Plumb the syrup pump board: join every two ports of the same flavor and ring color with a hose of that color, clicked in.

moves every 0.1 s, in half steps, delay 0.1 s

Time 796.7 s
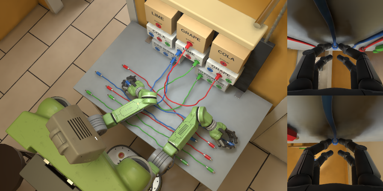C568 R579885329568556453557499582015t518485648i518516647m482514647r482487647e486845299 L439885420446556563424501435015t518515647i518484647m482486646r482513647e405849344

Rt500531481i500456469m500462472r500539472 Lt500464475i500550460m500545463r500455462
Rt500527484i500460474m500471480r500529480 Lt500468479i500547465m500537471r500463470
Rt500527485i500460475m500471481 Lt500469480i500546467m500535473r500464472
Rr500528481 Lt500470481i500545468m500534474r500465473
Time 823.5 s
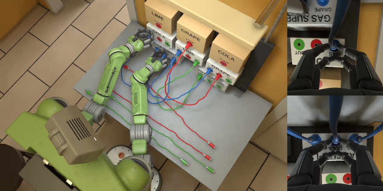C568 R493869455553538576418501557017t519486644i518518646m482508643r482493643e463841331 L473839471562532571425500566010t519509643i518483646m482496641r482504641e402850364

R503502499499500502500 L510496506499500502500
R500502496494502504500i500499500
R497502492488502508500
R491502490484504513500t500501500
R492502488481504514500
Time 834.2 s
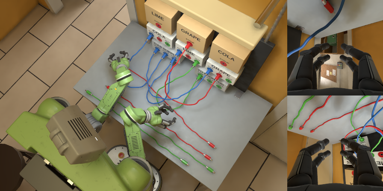C568 R502847354571569516479499598029t518478647i518522647m482522646r482479646e466838275 L428854444473558577406500467028t518522646i518478647m482478646r482521646e397851346

R589534437498558506500 L464520457485460494500
R593534433498550504500 L466520458487462495500
R594532431501544503500e502500501 L469518459488466493500e506496507
R586530434500546500500 L473516461490470494500
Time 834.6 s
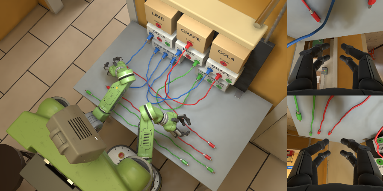C568 R523856338567572484523500597029t518478647i518522647m482522646r482479646e466837277 L419859434455567560420500440028t518522646i518478647m482478646r482521646e399849347

R577526441501552498500 L474514463492472494500
R571524445501550498500 L475516466493476495500
R568524446500542500500 L479516467493480495500
R558520448500528500500 L483512469495488496500
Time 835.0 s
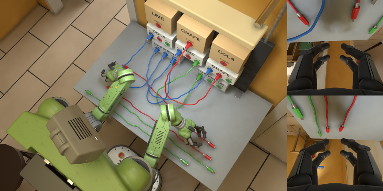C568 R539861326558572462555500584029t518478647i518522647m482522646r482479646e469836283 L414862427448571548432500427028t518522646i518478647m482478646r482521646e397848345

R549518455501516498500 L484508472499494497500
R534514464 L488506478
R523508475 L492506484
R512504488 L495504491
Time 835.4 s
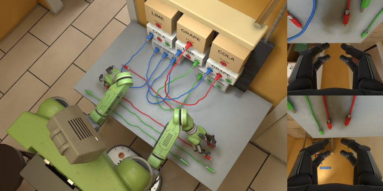C568 R547864318555572458561500579029t518478647i518522647m482522646r482479646e470838282 L412864422448572546434501425028t518522646i518478647m482478646r482521646e394848342

R504502495 L497502497
hold
hold
hold
hold
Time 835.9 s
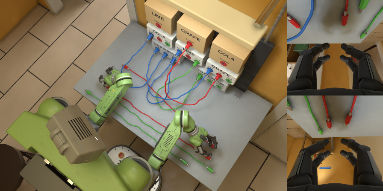C568 R547865318555572458560500580029t518478647i518522647m482522646r482479646e470839282 L412864421448572546434500425028t518522646i518478647m482478646r482521646e394848342

R498498499
R496498498 L498500499
R496498498
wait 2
B497497500
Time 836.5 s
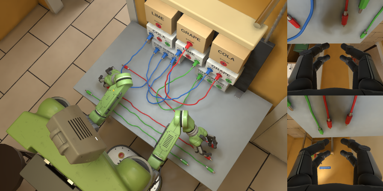C568 R547865318555572458560500580029t518478647i518522647m482522646r482479646e470839282 L412864422448572546434500425028t518522646i518478647m482478646r482521646e394848342

B489489500
B479478500
R500498489500500500500 B471470501
B469469501
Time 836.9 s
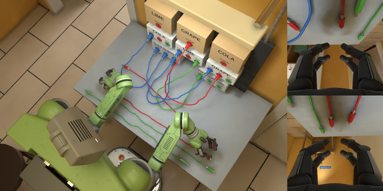C568 R548864311555572458560500580029t518478647i518522647m482522646r482479646e472839271 L413865415448572546434500425028t518522646i518478647m482478646r482521646e395848331

L501496492500500500500 B475474500
B487486500
L498508514
hold
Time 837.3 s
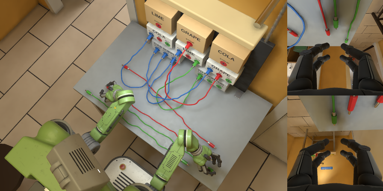C568 R551864294555572459560499580029t518478647i518522647m482522646r482479646e474839262 L415863398448571547434501425028t518522646i518478647m482478646r482521646e397848321

hold
hold
hold
hold
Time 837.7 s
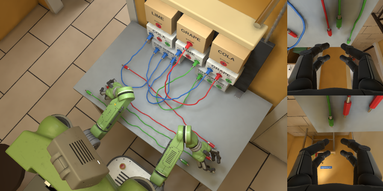C568 R550864299556572458560500580029t518478647i518522647m482522646r482479646e473839262 L414865402448572545434500425028t518522646i518478647m482478646r482521646e397848322

hold
hold
hold
hold
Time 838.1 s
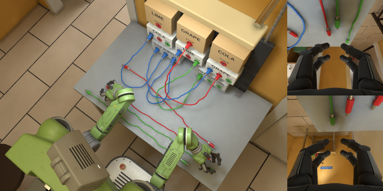C568 R550865298555572458560500580029t518478647i518522647m482522646r482479646e474839262 L415865401448572546434500425028t518522646i518478647m482478646r482521646e397848322

hold
hold
hold
hold
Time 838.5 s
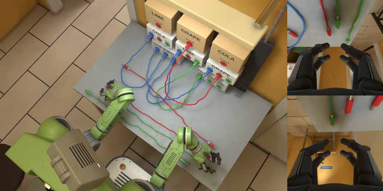C568 R550864298555572458560500580029t518478647i518522647m482522646r482479646e474839262 L415864401448572546434500425028t518522646i518478647m482478646r482521646e397848322

hold
R498516495499500497500t500503499i500497499m500497500r500502500e497514497 L500516496505498504500t500498500i500503500m500502500r500498500e500498500
R496534490498500495500t500506499i500493498m500494499r500506499e496512494 L501534492508496508500t500496499i500508498m500507498r500493498e495514491
R495548487494502493500t500516494i500478491m500479492r500521492 L503548488512496514500t500482493i500527489m500527489r500473489
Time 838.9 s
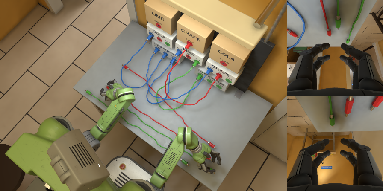C568 R550867297556571457560500580026t518479647i518521646m482521646r482480646e473840261 L415867401446570546435500424026t518521646i518479646m482479646r482521646e397849321

R495556487493502491500t500503499i500496499m500496499r500504499 L503554488513496516500t500498500i500504499m500503499r500497499
R496556490495500491500t500496501i500505502m500505502r500495502 L503554488513496516500t500488496i500517493m500517493r500483493
R494550493496500494500t500492503 L504550491512496514500t500509504i500486505m500488505r500512505
R495542496497500497500 L500542494508496508500
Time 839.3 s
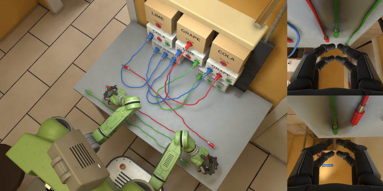C568 R549878295560566454561500579016t518483645i518515645m482515645r482485645e471844259 L415878399437559550438500422000t518510643i518496641m482494642r482506642e396853319

R497532497499500497500 L500534496503498503500i500486505
R499522497 L499526497
R498516499 L498518499
R498508499500500500500 L498508499
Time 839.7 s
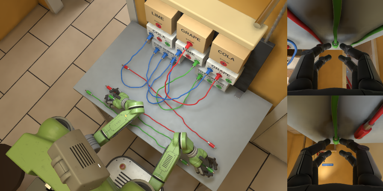C568 R549885294561564453561500579022t518481646i518519646m482519646r482482646e471845258 L416885399434556551439500421022t518519646i518481646m482482646r482518646e396854319

hold
L501502498500500500500
Rt500502500i500499500m500498500r500502500 Lt500497500i500502500m500502500r500498500
Rt500504500i500496500m500495500r500504500 Lt500495500i500504500m500504500r500496500
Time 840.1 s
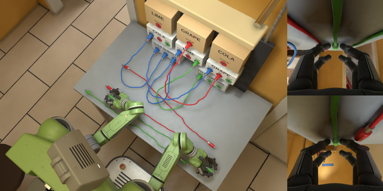C568 R549885294561564453561500579022t518481646i518519646m482519646r482482646e471846258 L416885399434556551439500421022t518519647i518481646m482482646r482518646e396854319

L498502499
Rt500504500m500495500r500504500 Lt500495500i500505500m500504500r500496500
Rt500504500i500496500m500496500r500504500 Li500505500m500504500r500496500
Rt500499500i500496500 Lt500492497i500512496m500510496r500490496
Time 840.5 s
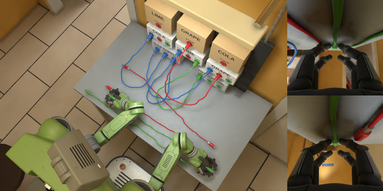C568 R549885295561564453561499579016t518485646i518517646m482514646r482486646e471845258 L416885399435556551439500421016t518514647i518483647m482486646r482514646e396854319

Rt500508497i500487495m500488495r500512495 Lt500476487i500535480m500533481r500467481
Rt500525486i500464479m500467479r500533479 Lt500464475i500550461m500544463r500456463
Rt500537475i500451462m500455461r500545462 Lt500468479i500546467m500535472r500465472
Rm500460465r500540466 Lt500469481i500544470m500534475r500466475
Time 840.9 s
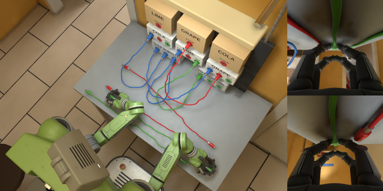C568 R549885295561564453561500579011t518487646i518514645m482505643r482495643e471846258 L416885399434556551439500421011t518511645i518485646m482495642r482504642e396855319

Ri500453464m500461467r500539468 Lt500470482i500544471m500533477r500467477
Rt501536475i500452462m500460465r500540466 Lm500533476r500467476
Ri500451461m500459465 Lm500533476r500467476
R498496499r500540465 L499498497t501471483i500543472m500532477r500468477
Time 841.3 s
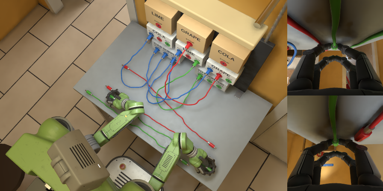C568 R549885295561564453561500579010t518488645i518514645m482504642r482496642e471846258 L415885399434556551439500421011t518511645i518484646m482495642r482505642e396855319

R495474502 L502482496
R492444508t500534478i500453465m500461468r500538469 L506462496t500474485i500539476m500529481r500471481
R492416518t499529483i500459473m500467476r500533477 L510440496500502500500t500480490i500532484m500521488r500479488
R497396529500498500500t499524488i500466481m500474484r500526484 L516426498500508500500t500486494i500524490m500513494r500487494
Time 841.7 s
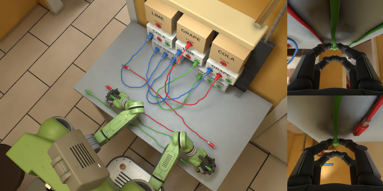C568 R548878296561564453561500579010t519488645i518514645m482504642r482495642e471843260 L416880398435556551439500421011t519511645i518485646m482495642r482505642e397853320

R503384540500494500500t500519491i500472486m500480489r500520489 L523416503500518500500t500487495i500522491m500511495r500489495
R506382548500490500500t500519491i500473487r500520489 L527408507500528500500i500521491
R508384558500484500500t500518492i500475488m500482490r500517491 L532406511500538500500t500487494m500511495r500489495
R506390568500478500500t500520491i500473487m500480489r500520489 L532406516502544501500t500484493i500522490m500513493r500487493
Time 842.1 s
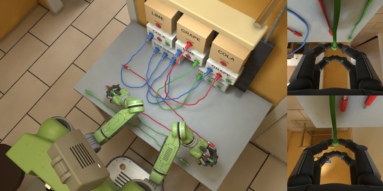C568 R549854305563565457556500583011t518487646i518514645m482505643r482495643e476836269 L422862400444556560427500432012t519513647i518485646m482494643r482505643e397850319

R503404581500468500500t500521489i500471485m500478487r500522487 L539410521502546501500t500481491i500527487m500518490r500482490
R498418594501460498500 L546416524500546500500i500528486m500519489r500481489
R490442608501454498500t500524487i500467482m500474484r500525484 L554426531500546500500t500481490
R483464619500452500500t500528484i500462477m500469479r500530479 L563436537502548501500t500477488i500533482m500523486r500477486
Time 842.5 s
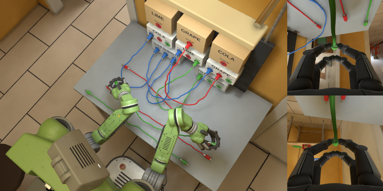C568 R550834324572564474535500594011t518487646i518515645m482505643r482495643e479830280 L432843405467557576408500460012t519512646i518485646m482495643r482505643e399848321

R476480620500448500500t500532480i500457470m500465472r500535473 L569452542502548501500t500479489i500530484m500521488r500479488
R469488621501446498500t500535476i500453464m500461467r500539467 L576466547500546500500t500475486i500536479m500526483r500474483
R459496619503444499500t500538472i500449458m500458461r500543461 L580478548500546500500t500472483i500540474m500530479r500470479
R455502618502442501500t500541468i500447451m500455454r500545455 L581488551501548498500t500468480i500544469m500534474r500466474
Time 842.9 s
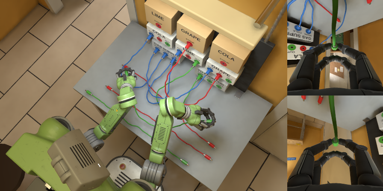C568 R544830351577564501498501600010t518488645i518515645m482504643r482495643e478829287 L448834415493556582400500492011t519512646i518485646m482495643r482505643e405845326

R454510615502440501500 L582494552501548498500t500465476i500548463m500538468r500462468
R458522612502438501500t500540469m500455455 L582494552500548500500t500462472i500552456m500542462r500458462
R473548606502438501500i500446451 L582496552500548500500
R491574594503440499500 L578498552501546498500t500462472i500553455m500542461r500458461
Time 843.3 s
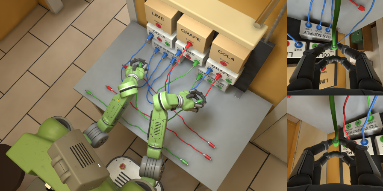C568 R535833377569565533456501590010t518489645i518515645m482504643r482496642e477831291 L467832426521556580404499526010t519511645i518485646m482495642r482504643e410843334

R513596573503444499500 L571500549501542498500t500462471i500554453m500543460r500457460
R528604553502450501500 L561500545501536498500
R538596540502462501500 L550504540498530499500t500461471i500554452m500543459r500457459
R541580537502474501500 L540506538498522499500
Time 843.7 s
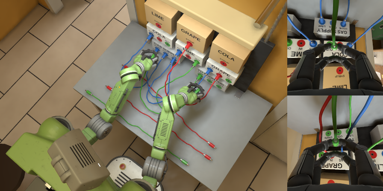C568 R538853393552565556426501568010t518489645i518515645m482504643r482496642e481839289 L482832437543556571415499552010t519511645i518485646m482496642r482504642e414839344

R537560537502486501500 L531508535498514499500t500461470i500555450m500544457r500456457
R534544534502492501500 L525510528500508500500
R526530526 L518508520
R520516519t501536474i500450459m500458462r500541463 L512504514t499463472i501553454m500542461r500458461
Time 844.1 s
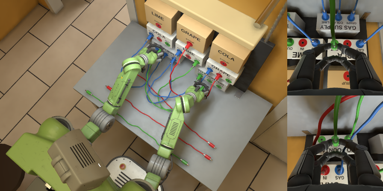C568 R545864401546564561420500560010t518489645i518515645m482504643r482496642e486839294 L488834444549556566420499560010t519511645i518485646m482496642r482504642e417837350

R511508511t501532480i500455468m500463471r500536472 L506500507t499467479i501549463m500537470r500463470
Rt500530481i500457470m500465473r500534474 L502502501t500472483i501543471m500532477r500468477
Rt499534477i500452464m500461467r500539468 Lt500478488i501536479m500525484r500475484
Rt500537473i500449458m500457461r500542462 Lt500481491i501532483m500521488r500479488
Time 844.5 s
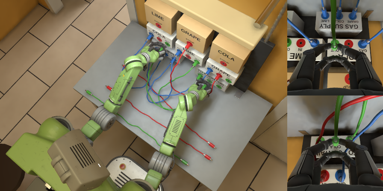C568 R547865403546564562420500560010t519488645i518515645m482504643r482495643e487839295 L490834445550556566420500560011t518511645i518485646m482495643r482505643e418837350

Rt500540469i500446451m500455454r500545455 Li501532483
hold
hold
Rm500455455 Li501530484m500520488r500480488
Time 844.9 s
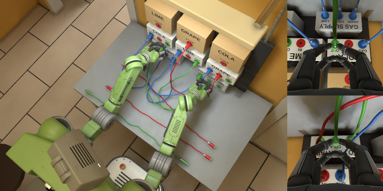C568 R547865403546564562420500560010t518489645i518515645m482504643r482496642e487839295 L490834445550556566420500560012t518512646i518485646m482495643r482505643e418837350

hold
R500504500 Lt500480490i501529485m500519489r500481489
R505512504497500501500 L505506504498500499500
R510520508497500503500 L509514510497500501500
R512524512497500503500 L510520513497500503500
